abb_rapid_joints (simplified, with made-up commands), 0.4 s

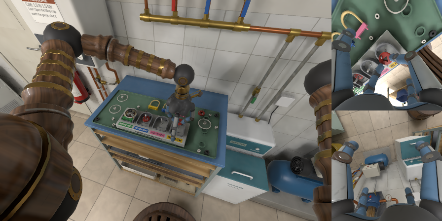R joints 1 96 83 95 -96 -96 -130, 516 -706 259, 0 0 -100, 84 54 0, 195, tips 0 -110 179, 109 0 179, 0 109 179, -109 0 179. L joints 39 101 -103 121 -88 73 -8, 559 101 120, 0 0 -100, 1 -100 0, 27, tips 0 24 178, 116 0 177, 1 -23 178, -116 0 177. Torso joints 346. Base. Camera 112 24 709, 63 21 -75, 32 -95 0
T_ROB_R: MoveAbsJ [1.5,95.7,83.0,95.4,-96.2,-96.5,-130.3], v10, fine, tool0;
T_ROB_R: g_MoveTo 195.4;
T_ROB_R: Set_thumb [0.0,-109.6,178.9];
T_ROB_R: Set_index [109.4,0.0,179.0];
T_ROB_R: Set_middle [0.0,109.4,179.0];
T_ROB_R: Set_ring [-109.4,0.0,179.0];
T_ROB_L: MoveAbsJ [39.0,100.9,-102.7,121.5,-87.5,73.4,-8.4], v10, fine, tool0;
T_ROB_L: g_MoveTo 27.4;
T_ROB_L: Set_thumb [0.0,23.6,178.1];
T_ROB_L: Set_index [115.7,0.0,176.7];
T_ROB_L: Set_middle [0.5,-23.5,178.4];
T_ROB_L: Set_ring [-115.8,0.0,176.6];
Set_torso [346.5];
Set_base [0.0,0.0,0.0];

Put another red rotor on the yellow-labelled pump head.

T_ROB_L: MoveAbsJ [38.8,100.7,-103.0,121.1,-87.7,73.4,-7.9], v10, fine, tool0;
T_ROB_L: g_MoveTo 12.9;
T_ROB_L: Set_thumb [0.0,15.2,173.2];
T_ROB_L: Set_index [115.2,0.0,176.9];
T_ROB_L: Set_middle [0.2,-9.4,171.4];
T_ROB_L: Set_ring [-116.3,0.0,176.8];
Set_base [-0.1,0.2,0.0];
